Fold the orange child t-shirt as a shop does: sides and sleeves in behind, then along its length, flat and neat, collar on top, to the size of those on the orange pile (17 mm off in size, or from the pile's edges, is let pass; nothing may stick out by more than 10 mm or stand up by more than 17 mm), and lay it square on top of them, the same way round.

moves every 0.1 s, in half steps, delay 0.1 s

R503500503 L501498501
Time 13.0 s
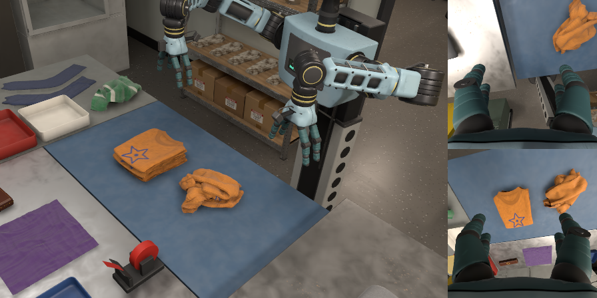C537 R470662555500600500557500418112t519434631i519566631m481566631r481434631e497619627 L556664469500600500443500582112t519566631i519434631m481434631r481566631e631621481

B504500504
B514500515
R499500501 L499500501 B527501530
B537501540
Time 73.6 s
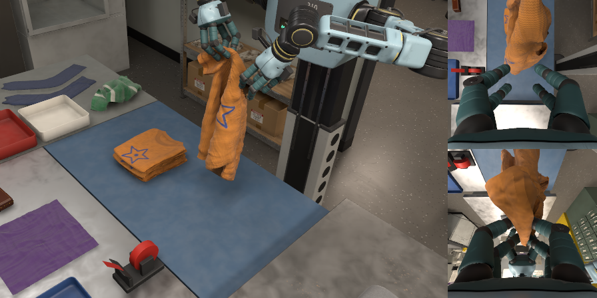C537 R508619505535587464571500570000t518490629i519506627m481509629r481492629e479566601 L528630484465587535571500570038t519527632i519473631m481473631r481527631e623593466

hold
Lt500503500i500497500m500497500r500503500
L503498501503498501500
L508494497506496501500t500504500i500495500m500495500r500505500
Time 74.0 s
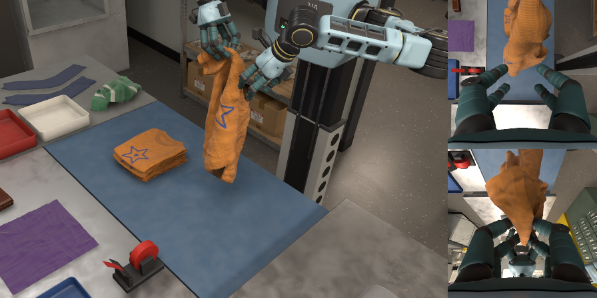C537 R508619505535587464571500570000t518490629i519506627m481509629r481492629e479566601 L528630484465587535571500570044t519530632i519470631m481470631r481530631e623593466

L518482487508494502500
L529470475509492504500t500504500i500496500m500496500r500504500
L536462468509492504500r500503500
L540462465509492504500i500497500m500497500r500503500
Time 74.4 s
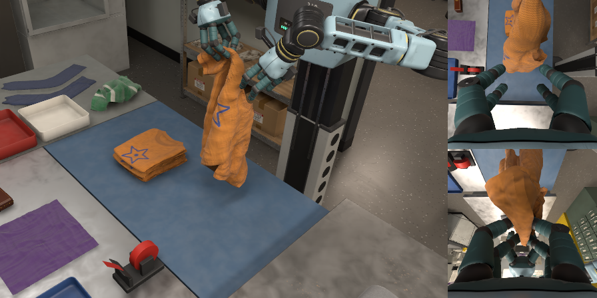C537 R508619505535587464571500570000t518490629i519506627m481509629r481492629e479566601 L530628482463585538569498572053t519534632i519466631m481466631r481534631e626594466

L534468471508494502500i500498500
L525474479506496501500
L514484489
hold
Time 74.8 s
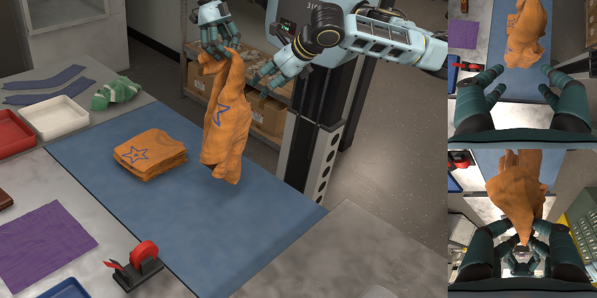C537 R508619505535587464571500570000t518490629i519506627m481509629r481492629e479566601 L535622476460582540566496575057t519536631i519463631m481463631r481537631e631595467

hold
hold
hold
hold
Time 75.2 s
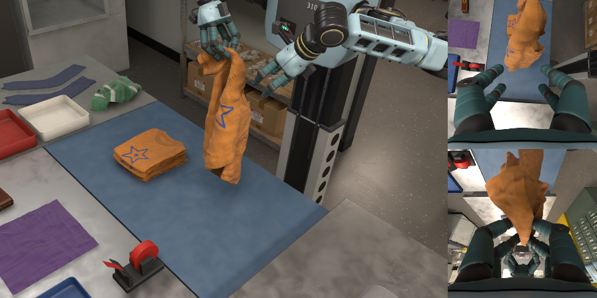C537 R508619505535587464571500570000t518490629i519506627m481509629r481492629e479566601 L536622475460582540566495575057t519536631i519463631m481463631r481537631e632595467

L499498506
hold
hold
L499498506
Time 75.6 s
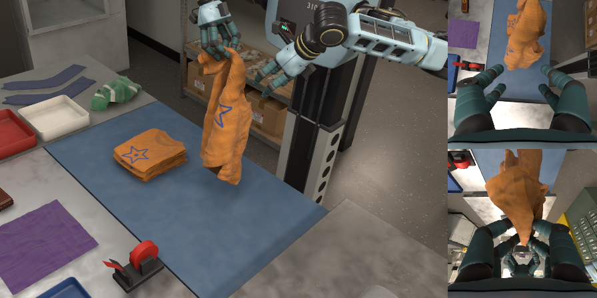C537 R508619505535587464571500570000t518490629i519506627m481509629r481492629e479566601 L536622476460582540566495575057t519536631i519463631m481463631r481537631e631595467

hold
hold
hold
hold
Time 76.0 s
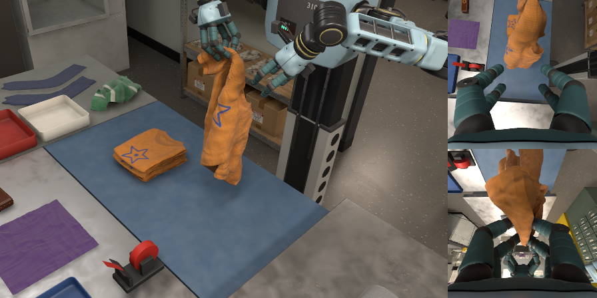C537 R508619505535587464571500570000t518490629i519506627m481509629r481492629e479566601 L536621476460582540566495575057t519536631i519463631m481463631r481537631e631595467

hold
hold
hold
hold
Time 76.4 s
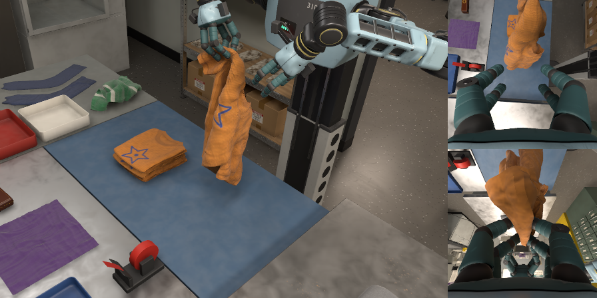C537 R508619505535587464571500570000t518490629i519506627m481509629r481492629e479566601 L536621476460582540566495575057t519536631i519463631m481463631r481537631e631595467

hold
hold
hold
hold
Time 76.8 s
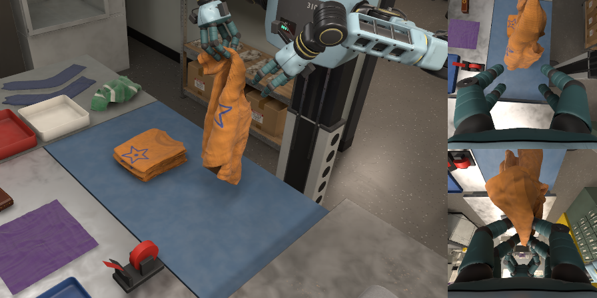C537 R508619505535587464571500570000t518490629i519506627m481509629r481492629e479566601 L536621476460582540566495575057t519536631i519463631m481463631r481537631e631595467

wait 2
L504502502503496498500
R500498504500502500500 L508506502508492497500
R502498503500504500500 L512510500513484494500
R502498503500506500500 L516514499517478494500
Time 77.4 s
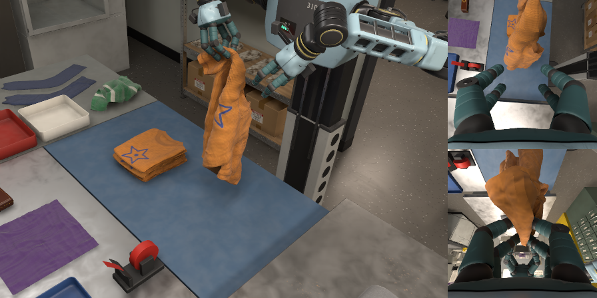C537 R508619505535587464571500570000t518490629i519506627m481509629r481492629e479566601 L536622476460582541564494576057t519536631i519463631m481463631r481537631e632595467

R502498503500508500500 L518520498522472491500e522506505
R500500504500510500500 L522522498525468491500
R500500504500512500500 L521524496527466490500
R500500504500512500500e507488503 L522524498529466489500
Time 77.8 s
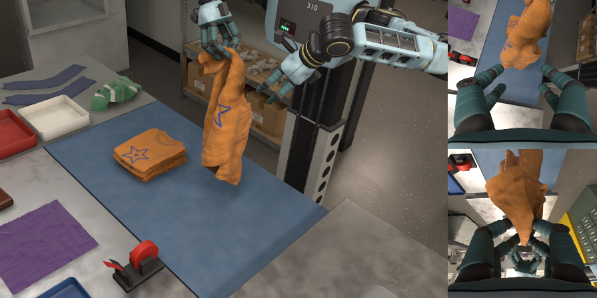C537 R508619505533587463574500567000t518490629i519506627m481509629r481492629e480566601 L539625475457579544552482583057t519536631i519463631m481463631r481537631e636596468

R502498503500512500500 L521526496529464489500
R499498503500510500500 L522526498529464489500
R500498504500512500500 L522526498529464489500
R500498504500510500500i500468477 L522526498529466489500
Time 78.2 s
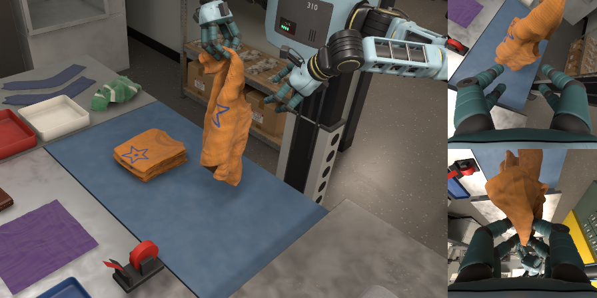C537 R508619505531587461579500562000t518490629i519506627m481509629r481492629e481563602 L542629474452574548533465588057t519536631i519463631m481463631r481537631e641599469

R500498504500512500500 L521526499529466489500
R500498504500512500500 L519526500529466489500
R500498504500512500500 L519526500527464487500
R500500504500510500500 L519528500527464487500
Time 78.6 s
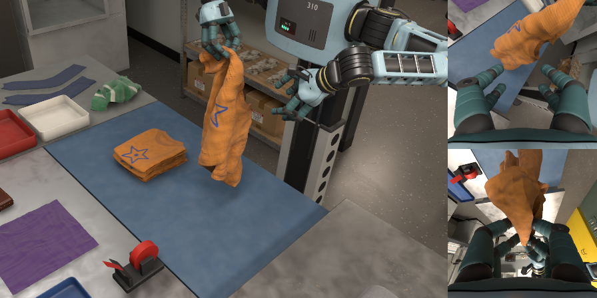C537 R508619505528587459582500557000t518490629i519506627m481509629r481492629e482562603 L545634473447569549512449585057t519536631i519463631m481463631r481537631e647602471

R500498504498510501500 L518528503529464489500
R500498504497512499500 L518528503529464489500
R500498504499512498500 L517528504529466489500
R500500504500512500500 L517528504529466489500
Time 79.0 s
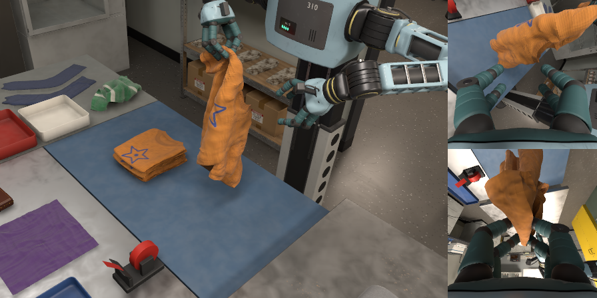C537 R508619505525587457586500551000t518490629i519506627m481509629r481492629e483561604 L548639473441564549491435575057t519536631i519463631m481463631r481537631e652604474

R500500504500512500500 L515528505529466489500
R499498503500510500500 L515528505529464489500
R500498504500510500500 L515528505527464487500
R500498504500510500500 L513528506526464488500
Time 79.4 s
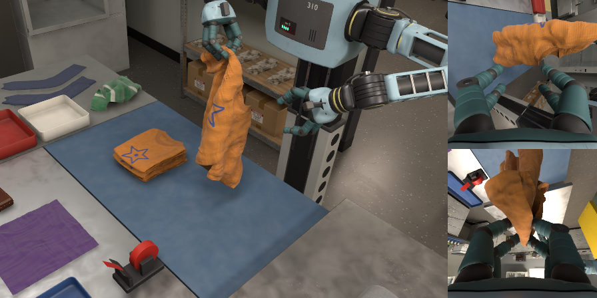C537 R508619505523586455589500545000t518490629i519506627m481509629r481492629e484559604 L551643473435560547473425560057t519536631i519463631m481463631r481537631e657606477

R500498504500512500500 L511528507529466489500
R500498504500512500500 L511530510530468491500
R500500504500512500500 L511530510534470490500
R502500503500510500500 L510530508537474491500
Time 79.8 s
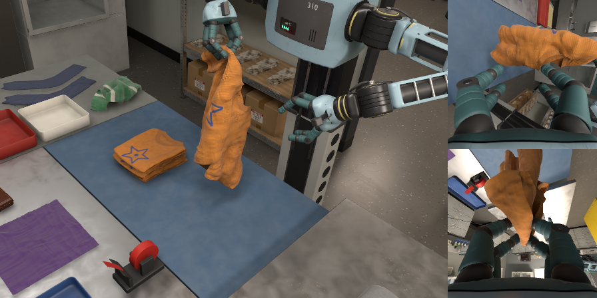C537 R508619505520587454592500540000t518490629i519506627m481509628r481492629e486558605 L553648473430557543458419540057t519536631i519463631m481463631r481537631e661607480

R502498503500510500500 L510530508540478491500
R500498504498510501500 L510530508540478491500
R500498504500512500500 L508530509540478491500
R500498504500512500500 L508532509540478491500
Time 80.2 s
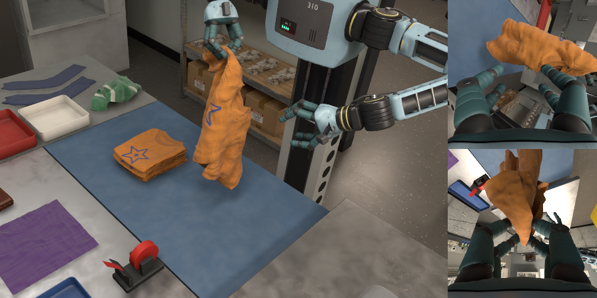C537 R508619504517587453594500534000t518490629i519506627m481509628r481492629e487556605 L554653474427551545450415514057t519536631i519463631m481463631r481537631e662608481

R500498504500510500500 L508532509540478491500
R500500504500510500500 L510532508541478493500
R499500503500510500500e502500499 L508532509541478493500
R499498503500510500500e500502500 L508532509541478493500
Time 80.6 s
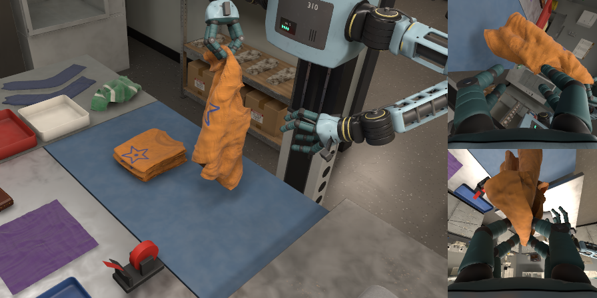C537 R508619505514587452596500528000t518490629i519506627m481509628r481492629e489554605 L556659475423544546445417488057t519536631i519463631m481463631r481537631e663608482

R500498504500510500500 L509534511540478491500
R500498504500512500500 L508534509540480491500
R500498504498512501500 L508534509540480491500
R500498504498510501500e502498499 L508532509539478494500
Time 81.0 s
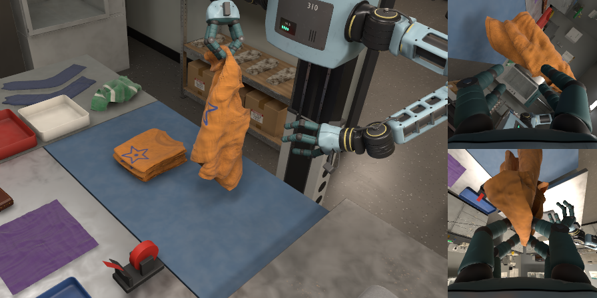C537 R508619505511587451597500523000t518490629i519506627m481509628r481492629e490554605 L557664476419536546445426462057t519536631i519463631m481463631r481537631e663609482

R500500504500510500500 L510534508540478491500
R500498504499510498500e494506499 L508534509540478491500
R500500504499512498500 L508534509540478491500
R500498504500510500500e496504498 L508534509541478493500
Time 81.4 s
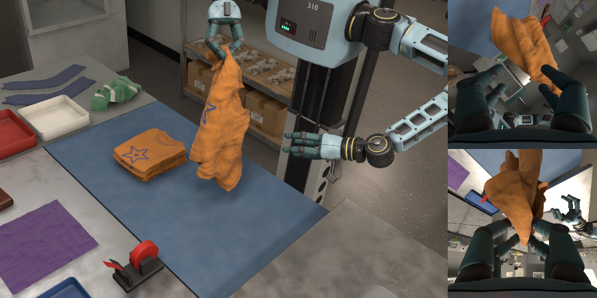C537 R508619505508587451599500517000t518490629i519506627m481509628r481492629e490553605 L558670477415529543448440439057t519536631i519463631m481463631r481537631e662610481

R500498504500510500500e495502496 L509534511541478493500
R502498503500510500500e495504496 L508534509540478491500
R500500504500512500500 L506536510540478491500
R500500504500510500500 L506536510540478491500
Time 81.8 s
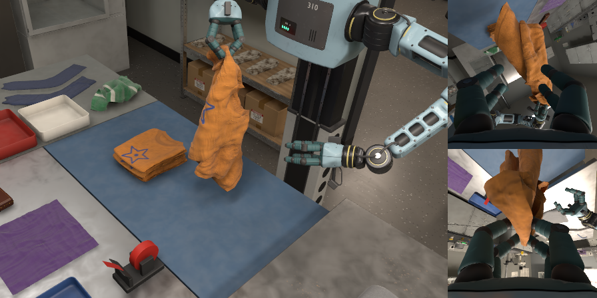C537 R508619505505587450599500511000t518490629i519506627m481509628r481492629e490554605 L559676478411523538455458421057t519536631i519463631m481463631r481537631e660611480

R500498504500510500500 L506536510540478491500
R500498504500510500500e502498496 L508534509538478493500
R500498504500510500500e498502497 L506532510536480494500
R500500504500510500500e495504496 L505528508532482494500
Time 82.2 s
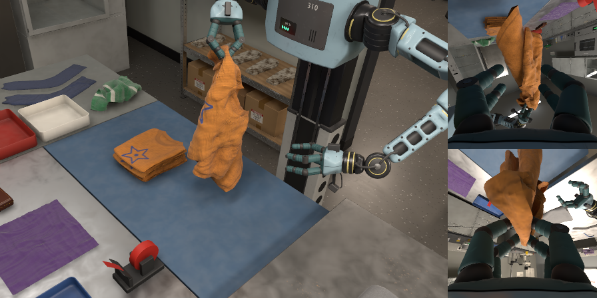C537 R508619505502587450600500505000t518490629i519506627m481509628r481492629e491553605 L560682479407519532465480409057t519536631i519463631m481463631r481537631e659613479

L504522507527486495500
R501498502498506501500 L502516506519490497500
L502510506512494497500
L500504504
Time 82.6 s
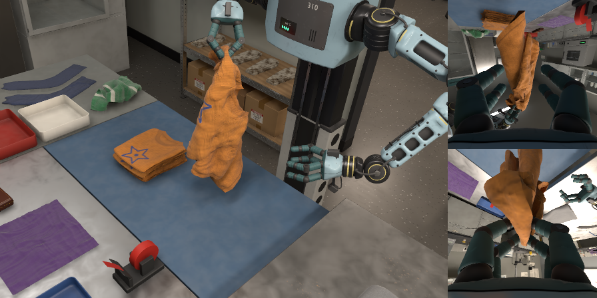C537 R508619505500587450600500500000t518490629i519506627m481509628r481492629e491553605 L561686480405517526473497404057t519536631i519463631m481463631r481537631e657615478

R500498504
Rr500534474
hold
hold
